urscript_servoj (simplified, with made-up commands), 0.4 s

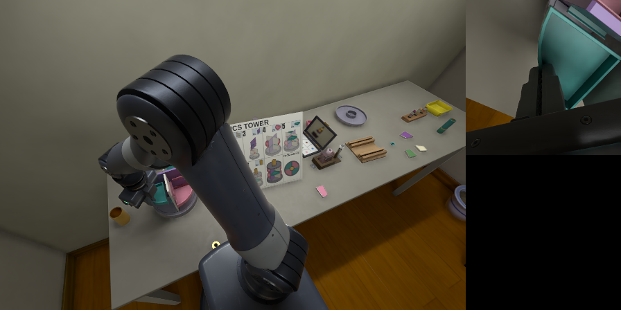R joints -39 33 97 0 51 -9, 380 261 154, 0 -1 -100, 75 -66 0, 2. Torso joints 521. Base. Camera 11 125 760, 57 -25 -78, -39 -92 0
servoj([-0.6856, 0.5815, 1.6852, -0.0033, 0.8825, -0.1630])
rq_move(250)
set_torso([0.521])
set_base([0.000, 0.000, 0.0000])

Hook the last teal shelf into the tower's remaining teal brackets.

servoj([-0.6825, 0.5941, 1.6938, -0.0060, 0.8593, -0.1638])
rq_move(255)
set_base([0.000, 0.000, -0.0001])
